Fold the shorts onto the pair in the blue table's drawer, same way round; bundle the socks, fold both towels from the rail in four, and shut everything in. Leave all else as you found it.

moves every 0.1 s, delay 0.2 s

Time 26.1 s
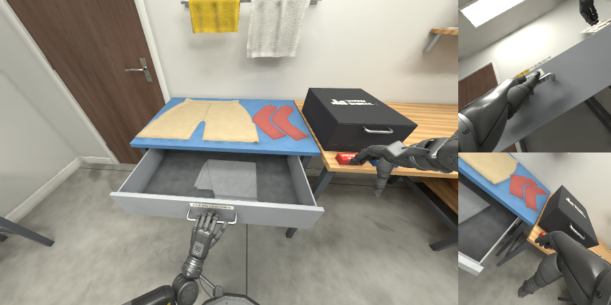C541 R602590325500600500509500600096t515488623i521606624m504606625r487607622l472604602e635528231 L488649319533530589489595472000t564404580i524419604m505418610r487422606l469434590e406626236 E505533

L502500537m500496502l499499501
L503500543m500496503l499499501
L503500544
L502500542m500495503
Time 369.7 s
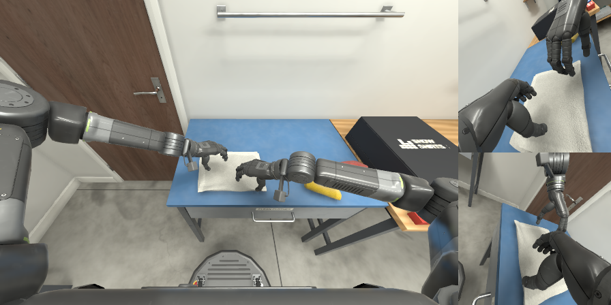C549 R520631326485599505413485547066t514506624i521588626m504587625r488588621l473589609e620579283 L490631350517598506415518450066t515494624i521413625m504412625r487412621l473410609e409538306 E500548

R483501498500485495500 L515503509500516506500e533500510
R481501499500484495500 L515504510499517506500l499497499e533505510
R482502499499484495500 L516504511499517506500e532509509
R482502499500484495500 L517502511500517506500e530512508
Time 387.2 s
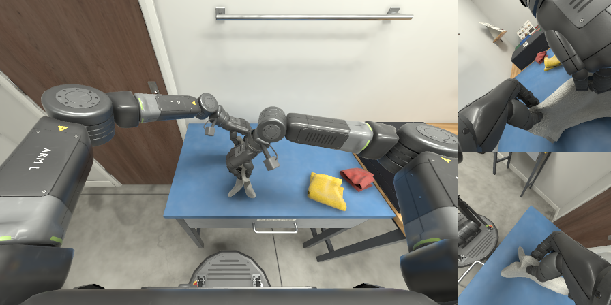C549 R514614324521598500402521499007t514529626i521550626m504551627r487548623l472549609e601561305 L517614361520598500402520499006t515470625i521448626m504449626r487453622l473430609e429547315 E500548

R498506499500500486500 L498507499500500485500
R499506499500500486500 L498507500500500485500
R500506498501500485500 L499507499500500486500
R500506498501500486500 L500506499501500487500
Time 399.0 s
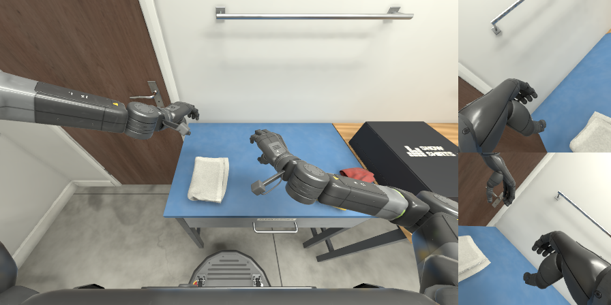C549 R529599341487579560472439574052t515514624i521580625m504580625r487581622l472582609e618589279 L467593367513592538469540414052t515486624i521420625m504420625r487419622l473417609e398516290 E500548

R526495508511515504500 L507489502501487500500e509502509
R526495508512515504500 L507490502501487500500e510504510
R526494509512514503500 L507489502501487500500e511505511
R525495509511514503500 L506489502501487500500e511505511
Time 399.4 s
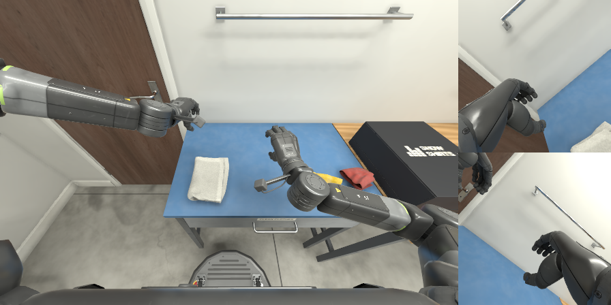C549 R540597346497568574492426567052t515514624i521580625m504580625r487581622l472582609e620593273 L470588368506591541486542410052t515486624i521420625m504420625r487419622l473417609e401516293 E500548

R517496506508510503500 L504492501500491499500e508504508
hold
R500499499
hold
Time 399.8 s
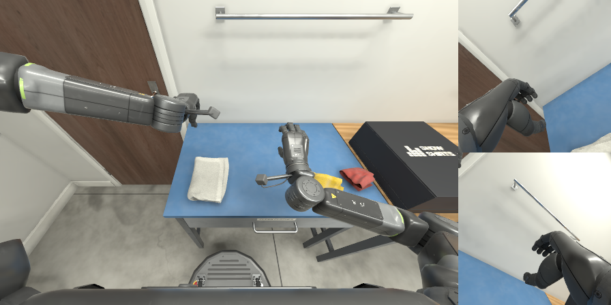C549 R549595349507557582505418557052t515514624i521580625m504580625r487581622l472582609e619596269 L472585369500591542500542409052t515486624i521420625m504420625r487419622l473417609e405519297 E500548

hold
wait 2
R499499500 L499499500
hold
hold
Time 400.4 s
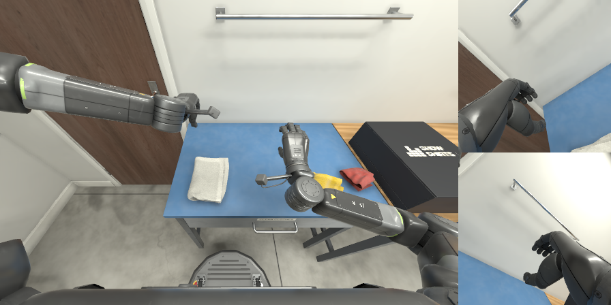C549 R549595349507557582505418557052t515514624i521580625m504580625r487581622l472582609e619596269 L472585369500591542500542409052t515486624i521420625m504420625r487419622l473417609e405519297 E500548

hold
B499500500
B493500501
B482501501
B471502502
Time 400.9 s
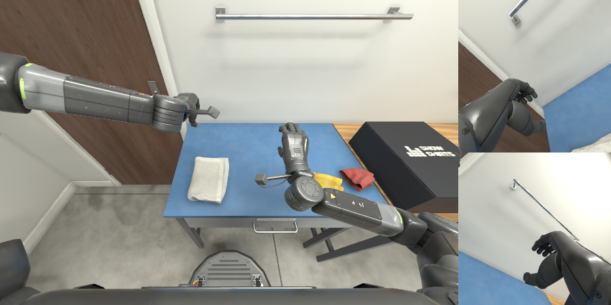C549 R549595349507557582505418557052t515514624i521580625m504580625r487581622l472582609e619596269 L471585370500591542500542409052t515486624i521420625m504420625r487419622l473417609e405519297 E500548

B462502502
B453502503
B446502503
B442503504
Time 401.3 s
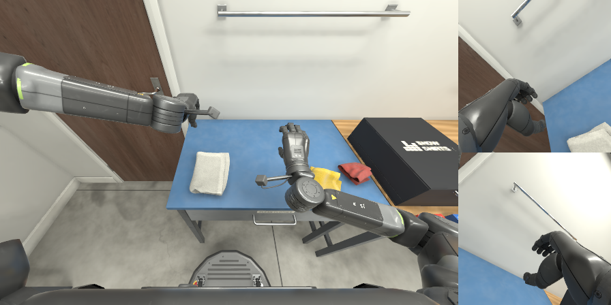C549 R549595348507557582505418557052t515514624i521580625m504580625r487581622l472582609e620596268 L472585368500591542500542409052t515486624i521420625m504420625r487419622l473417609e405518295 E500548

B438503504
B437503504
B436503504
B438503504
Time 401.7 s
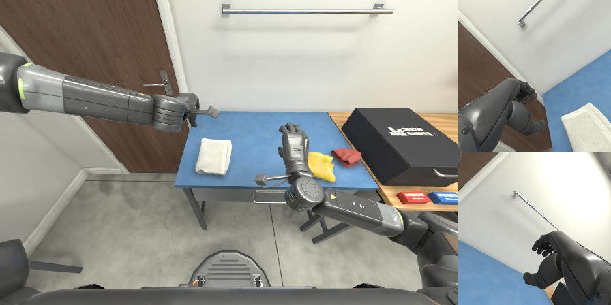C549 R549595349507557582505418557052t515514624i521580625m504580625r487581622l472582609e619596269 L471585369500591542500542409052t515486624i521420625m504420625r487419622l473417609e405519297 E500548

B441502504
B446502504
B452502503
B462502502
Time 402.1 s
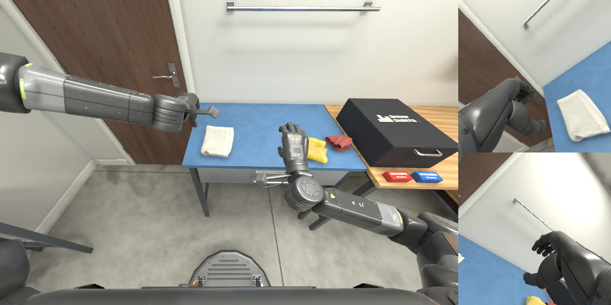C548 R549595350507557582505418557052t515514624i521580625m504580625r487581622l472582609e620596270 L472585370500591542500542409052t515486624i521420625m504420625r487419622l473417609e405519298 E500548

B470501502
B480501502
B490501501
hold
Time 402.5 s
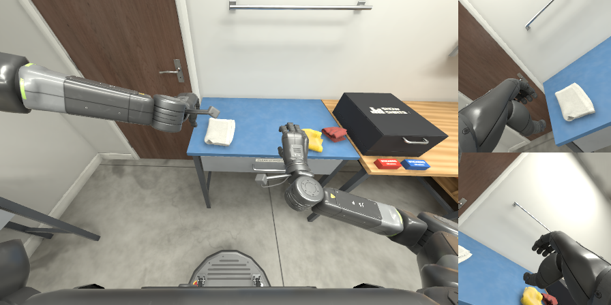C548 R549595350507557582505418557052t515514624i521580625m504580625r487581622l472582609e619596270 L472585370500591542500542409052t515486624i521420625m504420625r487419622l473417609e405519298 E500548

hold
hold
hold
hold
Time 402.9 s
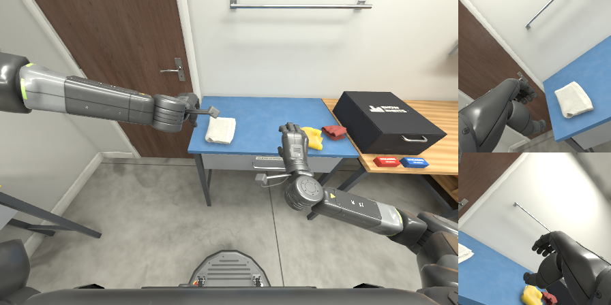C549 R549595349507557582505418557052t515514624i521580625m504580625r487581622l472582609e619596270 L472585370500591542500542409052t515486624i521420625m504420625r487419622l473417609e405519298 E500548

hold
hold
hold
hold
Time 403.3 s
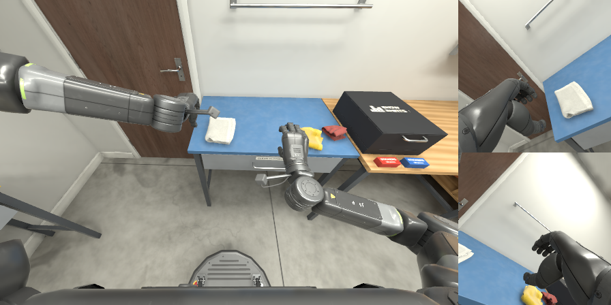C549 R549595349507557582505418557052t515514624i521580625m504580625r487581622l472582609e619596270 L472585370500591542500542409052t515486624i521420625m504420625r487419622l473417609e405519298 E500548

R499501499e498508496 L500502499e495512502
R499507499e494522490 L500507499e487533504
R499514499e492535487 L499514499e483549506
R499520500e490543486 L498520500e484558506
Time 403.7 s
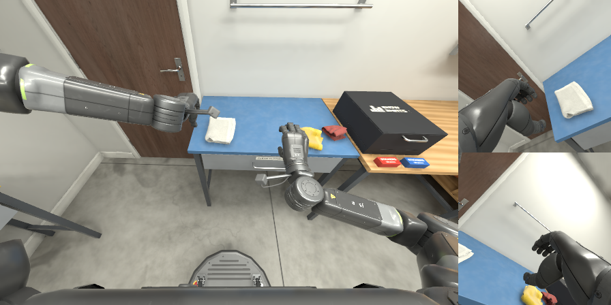C549 R549595349507557582505418557052t515514624i521580625m504580625r487581622l472582609e619597269 L472585370500591542500542409052t515486624i521420625m504420625r487419622l473417609e404520298 E500548

R500524500500500500500e489546485 L499526500e487561506
R500527500e488545484 L500528500500500500500e490560506
R500524499e489540488 L500524500e493551505
R500520499500500500500e491536492 L500520500500500500500e495543504
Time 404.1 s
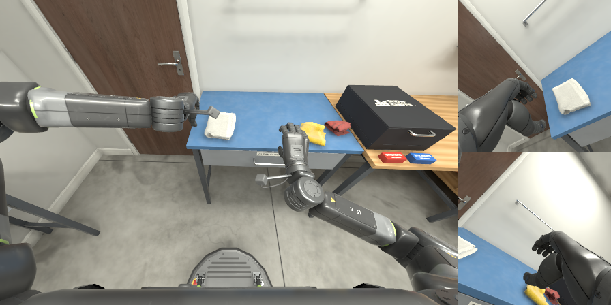C549 R549596347507558581505418557052t515514624i521580625m504580625r487581622l472582609e615606261 L472586368500591542500542409052t515486624i521420625m504420625r487419622l473417609e398536299 E500548

R500521499e490536492 L500522499e496544504
R500522500e489536491 L500522499e497544505
R499521500e489535492 L500521500e497542505
R499519500e489534493 L500519500500500500500e498539505
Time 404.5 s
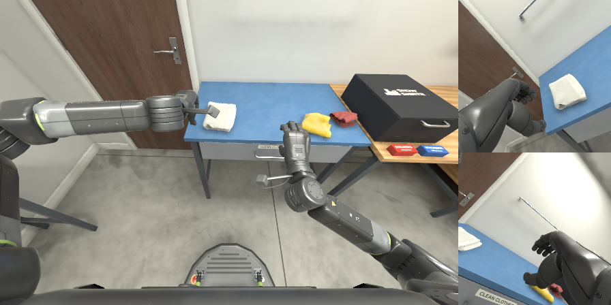C551 R549596344507558581505419558052t515514624i521580625m504580625r487581622l472582609e611612253 L472586364500591541500541409052t515486624i521420625m504420625r487419622l473417609e396546297 E500548

R500520499e488535491 L500521499e498541505
R500521499e487536491 L500520499e499543505
R500519499e485536491 L500520499e500544506
R500518499e481537489 L500518499e501546506
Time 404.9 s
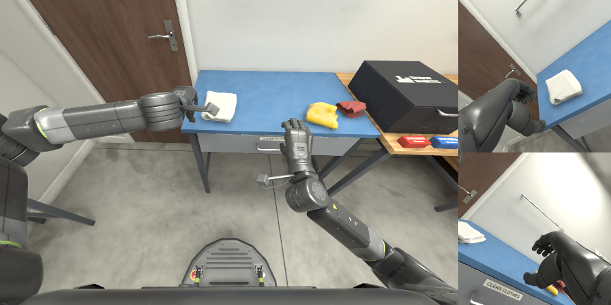C553 R549596340507558581505419558052t515514624i521580625m504580625r487581622l472582609e606617245 L472586360500591541500541409052t515486624i521420625m504420625r487419622l473417609e395554295 E500548

R500516499e478538489 L500516499e502547506
R500511499e477537493 L500511499501500500500e504544507
R500504499501500500500e477526493 L500503499e505534505
R500499499e484512493 Le504519501
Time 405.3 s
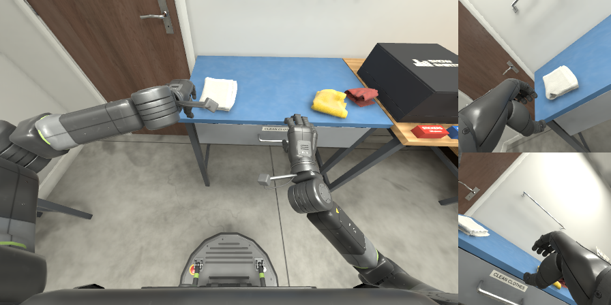C556 R549593334507558581505419558052t515514624i521580625m504580625r487581622l472582609e598622235 L472583354500591541500541409052t515486624i521420625m504420625r487419622l473417609e395562292 E500548

L500497498
hold
hold
R500500500
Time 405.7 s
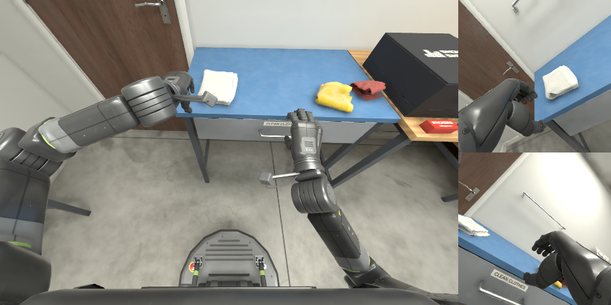C557 R549590331507557582505418557052t515514624i521580625m504580625r487581622l472582609e592625230 L472580352500591542500542409052t515486624i521420625m504420625r487419622l473417609e397568291 E500548

Rt508504501i501506500m500502500
Rt535522497i502523497m500515502r500507501l499502499
Rt552545482i503543488m500539499r498527499l497508498
Rt544563465i504550477m500557486r497547489l492524491
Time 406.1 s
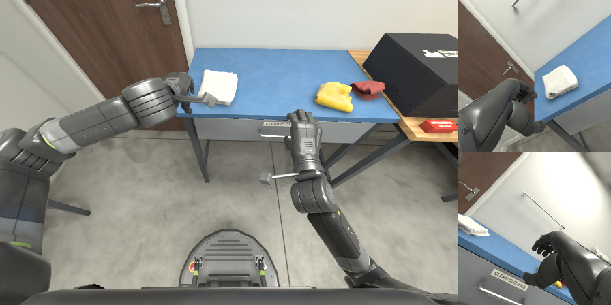C557 R549590332507557582505418557052t517514625i521582625m504581625r487581622l472582609e592625230 L471580352500591542500542409052t515486624i521420625m504420625r487419622l473417609e397568291 E500548

Rt509567455i504537477m501553476r496549479l490532483
Rt486549465r497533479l492528480
Rt490520484i501507492r499514488
Rt495506496i500498501m500502498r499505495
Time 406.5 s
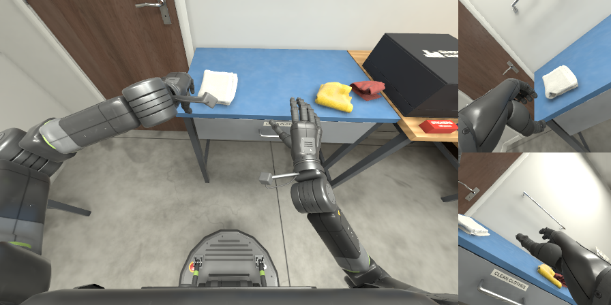C557 R549590332507557582505418557044t574579592i525636605m504640614r484628612l465606601e592625231 L472580352500591542500542409052t515486624i521420625m504420625r487419622l473417609e397568291 E500548

Rt500499502i498479512m500487509r500496504l499500499
Rt501498502i497457513m500461516r502475513l502488508
Rt504495503i497451504m500446508r503453512l505468512
Rt501497502i499465495m500455498r503449500l506459504
